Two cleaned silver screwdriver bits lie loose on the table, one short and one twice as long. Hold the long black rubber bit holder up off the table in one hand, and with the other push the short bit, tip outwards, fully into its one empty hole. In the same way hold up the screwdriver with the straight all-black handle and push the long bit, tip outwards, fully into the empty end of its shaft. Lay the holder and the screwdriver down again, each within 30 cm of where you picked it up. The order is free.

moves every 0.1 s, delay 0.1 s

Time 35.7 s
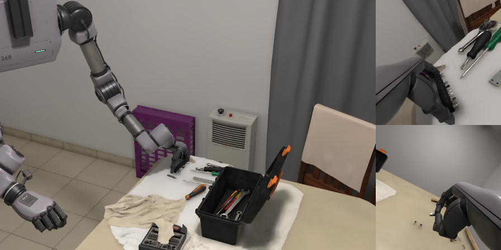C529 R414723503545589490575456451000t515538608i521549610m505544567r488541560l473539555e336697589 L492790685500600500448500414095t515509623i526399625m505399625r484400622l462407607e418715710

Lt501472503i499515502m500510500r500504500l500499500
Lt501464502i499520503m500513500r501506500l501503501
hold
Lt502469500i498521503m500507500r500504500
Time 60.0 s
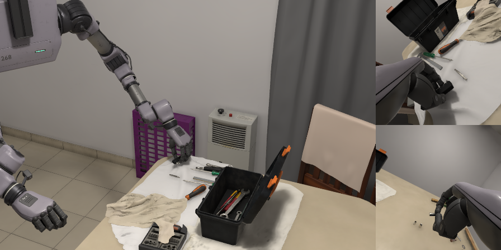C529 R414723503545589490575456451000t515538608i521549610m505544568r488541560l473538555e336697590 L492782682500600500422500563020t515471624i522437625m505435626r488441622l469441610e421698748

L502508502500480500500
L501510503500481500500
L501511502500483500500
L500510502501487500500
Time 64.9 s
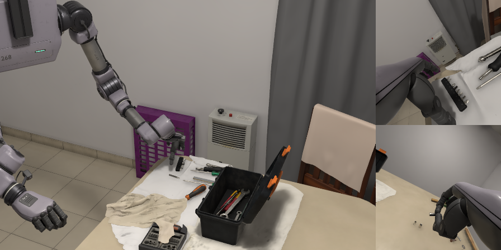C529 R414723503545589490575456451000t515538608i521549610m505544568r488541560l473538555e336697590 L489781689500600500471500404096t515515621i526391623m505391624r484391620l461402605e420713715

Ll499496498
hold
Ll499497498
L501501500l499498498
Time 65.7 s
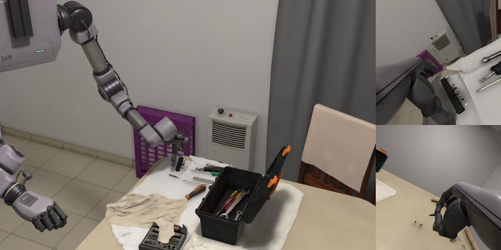C529 R414723503545589490575456451000t515538608i521549610m505544568r488541560l473538555e336697590 L491784689500600501478501402096t515515621i526391623m505391624r484391620l460395601e422713710

L506513498502495499500
L504513498501497499500
L502510500
L501506502
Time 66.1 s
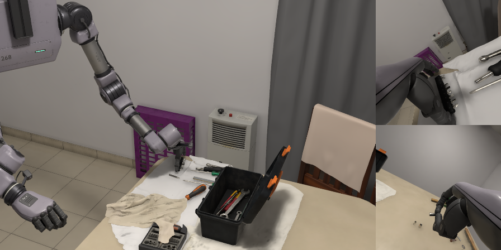C529 R414723503545589490575456451000t515538608i521549610m505544568r488541560l473538555e336697590 L493789688501600503484503401096t515515621i526391623m505391624r484391620l460395601e424713704

L500503504
L500502505
L501500506
L502500507
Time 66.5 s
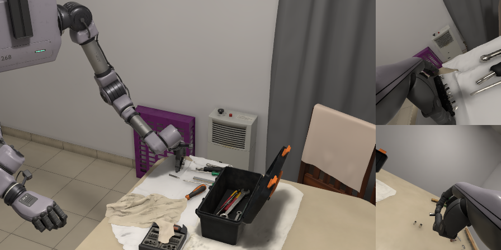C529 R414723503545589490575456451000t515538608i521549610m505544568r488541560l473538555e336697589 L493790690501600503484503401096t515515621i526391623m505391624r484391620l460395601e424713705

L502500508
L501500508
L501500508
L501500508
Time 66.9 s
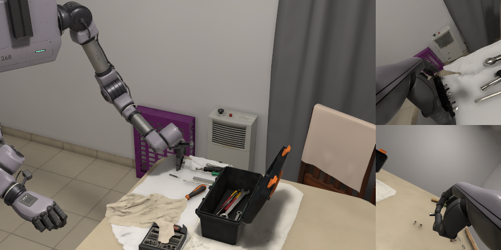C529 R414723503545589490575456451000t515538608i521549610m505544568r488541560l473538555e336697589 L493790693501600503484503401096t515516621i526391623m505391624r484391620l460395601e425713708

L501500507
L501500506
L501500505t499499500
hold
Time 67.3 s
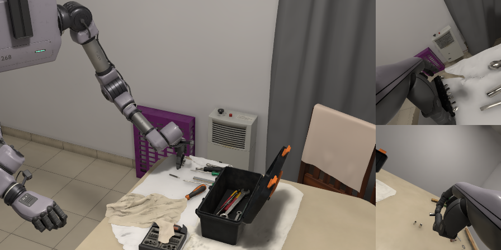C529 R414723503545589490575456451000t515538608i521549610m505544568r488541560l473538555e336697589 L494790696501600503484503401096t515516621i526391623m505391624r484391620l460395601e425712710

L501500502
hold
hold
Lt501500501
hold
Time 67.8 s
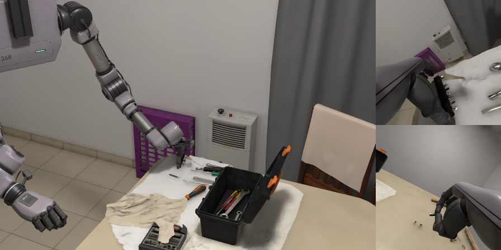C529 R414723503545589490575456451000t515538608i521549610m505544568r488541560l473538555e336697589 L494790696501600503484503401096t514515621i526391623m505391624r484391620l460395601e425712710

L499500499
L498500497499501501500t500499500
L497501497498501501500
L498500498498501500500
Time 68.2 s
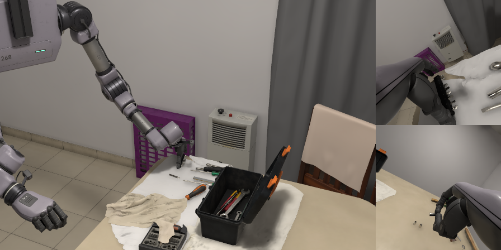C529 R414723503545589490575456451000t515538608i521549610m505544568r488541560l473538555e336697589 L494790696500600502483502402096t515515622i526391623m505391624r484391620l460395601e425712711

L499500499
hold
Lt500498501i500502501m500502501r500503501l500502501
Lt500495502i499505502m500506501r501507501l501505503
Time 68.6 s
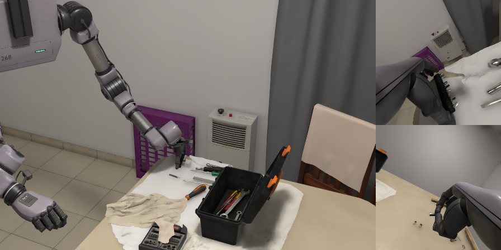C529 R414723503545589490575456451000t515538608i521549610m505544568r488541560l473538555e336697589 L493790695500600500482500402096t515515622i526391623m505391624r484391621l460395601e424712711

Lt500492502i499508502m500509501r501510501l501507504
Lt500490502i499510502m500510501r501506500l502507504
Lt500494501i499508501r501506500l501506503
Lt500504499i500503501m500501500r500505500l501504502
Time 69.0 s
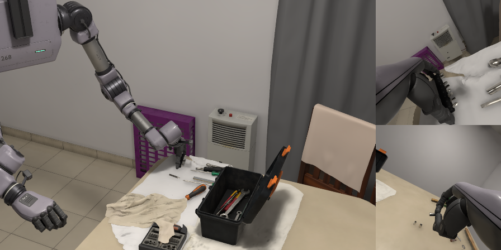C529 R414723503545589490575456451000t515538608i521549610m505544568r488541560l473538555e336697589 L493790695500600500482500402094t515509623i525399625m505400625r484400621l461403606e424712711

Lt500492502i500507502m500502500r500505500l501503501
Lt501479503i499512502m500504500
Lt501469503i499515502m500508500
Li499516502
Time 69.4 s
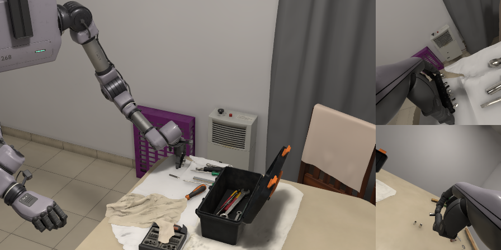C529 R414723503545589490575456451000t515538608i521549610m505544568r488541560l473538555e336697589 L493790695500600500482500402091t514508624i525401625m505401625r485405621l462407607e424712711

Lt502469504i498522501m500513500r500503500l500502501
Lt503473503r501506500l501505502
Lt502476503i498521501m500506500
Lt502478502i498519501r500504500
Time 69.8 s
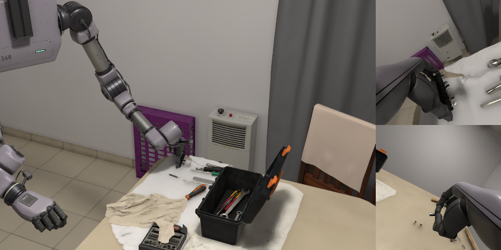C529 R414723503545589490575456451000t515538608i521549610m505544568r488541560l473538555e336697589 L493790695500600500482500402082t513504625i525401625m505411625r485410621l463410609e424712711

Lt502480502i499518501l500502501
Lt502484502i499516501m500501500
L499499500t502485502r500501500
L500496500t502486502i499515501m500500499l500501500
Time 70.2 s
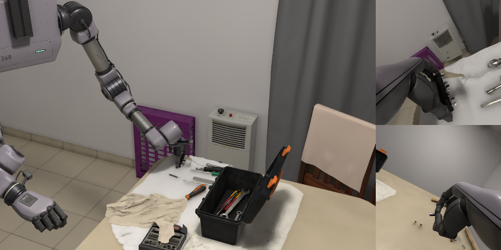C529 R414723503545589490575456451000t515538608i521549610m505544568r488541560l473538555e336697589 L493790695500600500482500402084t513505625i525401624m505411625r486412621l463412610e424712712

L500491500t502488502i499514502m500499500
L500487500t502490502i499513502
L500484500t502491502i499512502m500498501
L500483500t502492502m500498500
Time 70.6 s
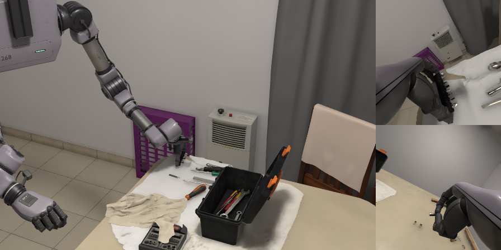C529 R414723503545589490575456451000t515538608i521549610m505544568r488541560l473538555e336697589 L493786695500600500482500402087t513507624i525400624m505411625r486413621l464413610e424712715

L501485500
L501490500t501491502
L500496500t501490502
Lt501489502
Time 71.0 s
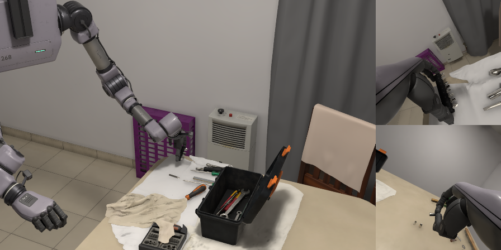C529 R414723503545589490575456451000t515538608i521549610m505544568r488541560l473538555e336697589 L493781695500600500482500402088t514508624i525400624m505411625r486413621l464413609e425711717

hold
L500499500
hold
L501499499t500492502i499511501
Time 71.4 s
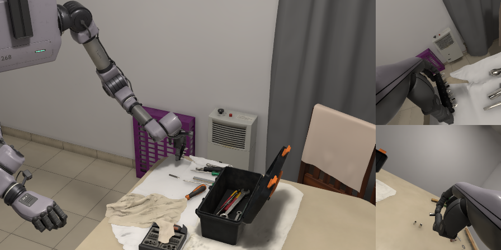C529 R414723503545589490575456451000t515538608i521549610m505544568r488541560l473538555e336697589 L493780695500600500482500402087t514508624i525400624m505411625r486413621l464413609e425711717

L504496494498501500500
L507492486496502501500m500497500
L513485475493503501500t501492502i499510502
L517480464491504502500t502492502
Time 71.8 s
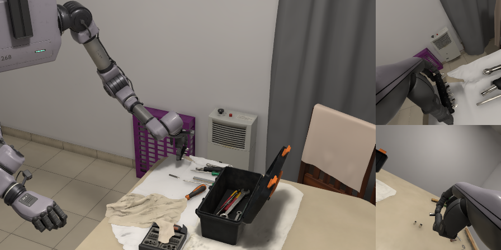C529 R413723503545589490575456451000t515538608i521549610m505544568r488541560l473538555e336697590 L496777689499600494479494402088t513509624i525400624m505411625r486413621l464413609e427710715

L519476456489507503500
L518474450487509505500t502489502i499511501m500499500
L514475446486510506500t501487502i499512501
L511475442486511506500
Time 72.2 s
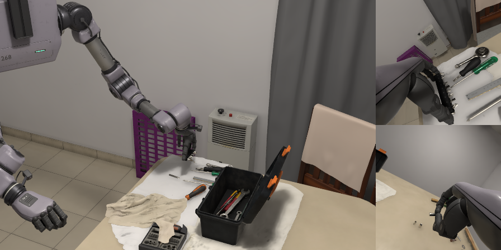C529 R414723503545589490575456451000t515538608i521549610m505544568r488541560l473538555e336697590 L503766667491597477469475408088t514508624i525400624m505410625r486413621l464413609e435708706

L505478443486512507500t500489502
L501479442486514508500t501492502i499511502
L498480443486515508500t501494502m500498500
L494481441486516508500t502495502i499510502
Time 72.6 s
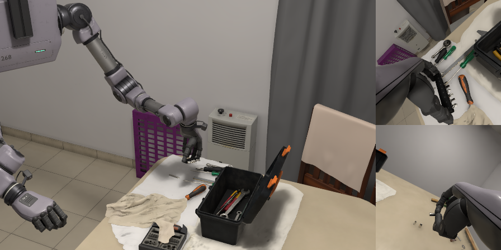C529 R414723503545589490575456451000t515538608i521549610m505544568r488541560l473538555e336697590 L503756641473588461456453424088t513509624i525400624m505410625r486413621l464413609e440706692

L490484443486517508500
L485486443486517507500t501489502i499510501
L481487443487517507500t500484503i499512501m500499500
L477488443488518507500t500482503i499514502m500501500
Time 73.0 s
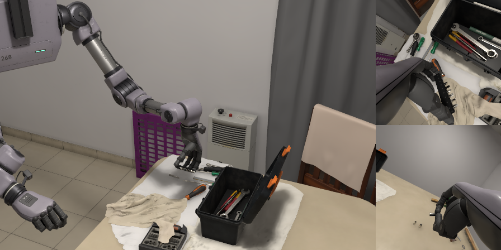C529 R414723503545589490575456451000t515538608i521549610m505544568r488541560l473538555e336697590 L497750616453575454446434448088t513508624i525400624m505410625r486413621l464413609e441703677

L474488444488518507500t501485503
L471489446488518507500t502487502i499514502m500501500
R500503503499497498500 L467490449488518507500t502488502
R500506507496495495500 L465490450488517506500
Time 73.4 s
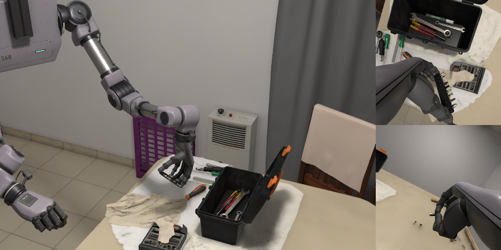C529 R414723503546588490576455453000t515538608i521549610m505544568r488541560l473538555e336697590 L483744592433561458443421478088t513508624i525400624m505410625r486413621l464413609e438697661

R499508513493492492500 L461490452489517506500t502489502i499513501
R498510517490490489500 L459490455490518505500t502490502i499512501m500499500
R497510519488490486500 L457489456490517505500t502491502i499511501
R494508519486491483500 L454487457489517505500t502492502i499510502
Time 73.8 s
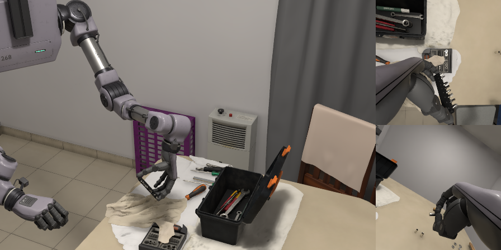C529 R414727510560578485573438470000t515538608i521549610m505544568r488541560l473538555e328703593 L464739571418548469448415506088t513508624i525400624m505410625r486413621l464413609e433691648

R491504517485495483500 L453487461489517504500t501493502i499509502m500498500
R488500516485498483500 L452487463490517504500t501494502
R488498515487501484500 L449485464490517504500
R491495513489503485500 L448484466490517504500t501489502i499511501m500499500
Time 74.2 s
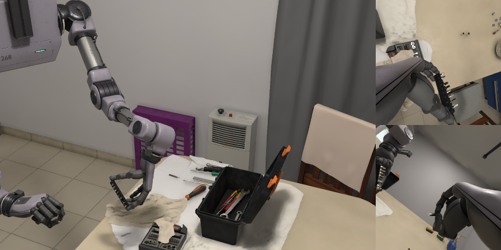C529 R410727516577557472556418488000t515538608i521549610m505544568r488541560l473538555e316709598 L443733555409539485458415532089t514509624i525400624m505410625r486413621l464413609e426684636

R500494515493502487500 L452485472491516503500t501484503i499513502m500500501
R510493517497501489500 L457486476492514502500t501482503i499514502m500501500
R518493518501500492500 L468489484494510502500t501484503
R521495518502498494500 L480493491496506501500t501486503
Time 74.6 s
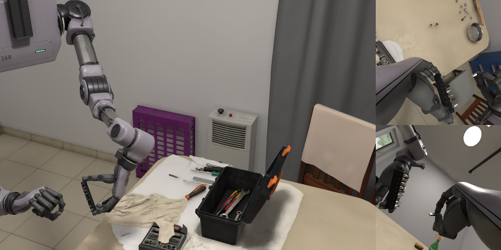C529 R413723523584543467542410492000t515538608i521549610m505544568r488541560l473538555e315711603 L424727546406534500470418549087t513507624i525400624m505410625r486413621l464413609e420677628

R518496514502498496500 L491497496t501487502
R511497508502499497500 L497499498t502487502
R506498504 Lt502485502
hold
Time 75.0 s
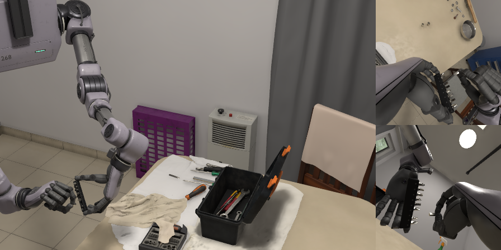C529 R419722527587539469538408490000t515538608i521549610m505544568r488541560l473538555e319711605 L422726545406534502471419551087t513508624i525400624m505410625r486413621l464413609e419676627

R500500500 Lt502488502i499513501
Lt502490502i499512501m500500501
R500500501 Lt502492502i499511501m500499500
R500502503499503498500 Lt502493502i499510502m500498500
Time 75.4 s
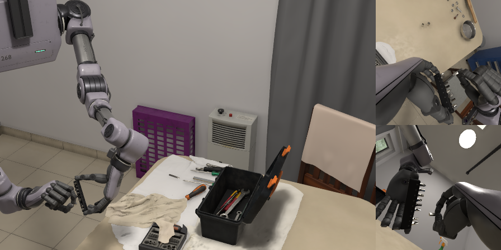C529 R419722528587539469538408490000t515538608i521549610m505544568r488541560l473538555e319711605 L422726545406534501471419551088t513508624i525400624m505410625r486413621l464413609e419676628

R500505506498505496500 Lt501494502i499509502
R501506508498504497500 Lt501495502
R502505508 Lt501491502
R502503506 Lt501486502i499511501m500499500
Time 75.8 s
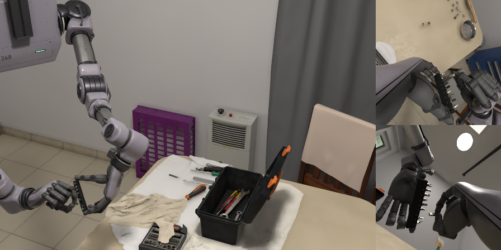C529 R419724530586535464534407491000t515538608i521549610m505544568r488541560l473538555e319712608 L422726545406534501471419551089t513509624i525401624m505410625r486413621l464413609e419676628

R501502505 Lt501482503i499514501m500501500
Lt501482503m500502500
Lt501485503
Lt502488502i499513502m500501500
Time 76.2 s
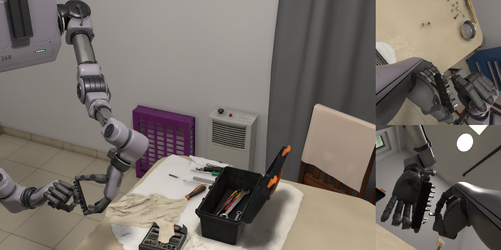C529 R419725532586535464534406491000t515538608i521549610m505544568r488541560l473538555e319713609 L422726545406534501471419551087t513507624i525400624m505410625r486413621l464413609e419676628

Lt502489502i499512502
R501501500 Lt502490502m500499500
R502502502499500498500 Lt502491502i499511502
R502502503498500496500 Lt502492502
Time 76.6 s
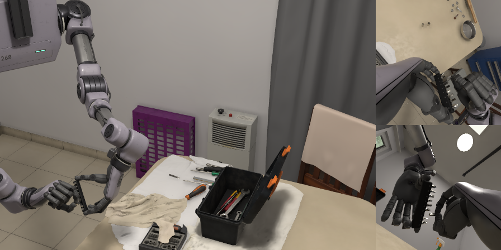C529 R420725532587534464533406491000t515538608i521549610m505544568r488541560l473538555e319713609 L422726545406534501471419551088t513508624i525400624m505410625r486413621l464413609e419676628

R501502503498500497500
R501502503 Lt501491502
Lt501490502
R500501501 Lt500489502
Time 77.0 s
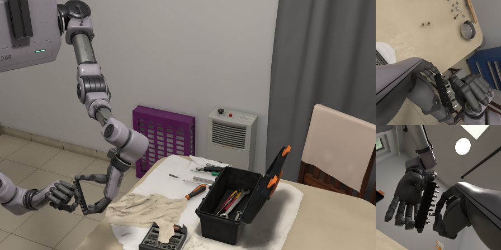C529 R420726533588531463531405493000t515538608i521549610m505544568r488541560l473538555e319712609 L422726545406534501471419551088t514508624i525400624m505410625r486413621l464413609e419676628

hold
hold
R500501501501499500500
R500501502
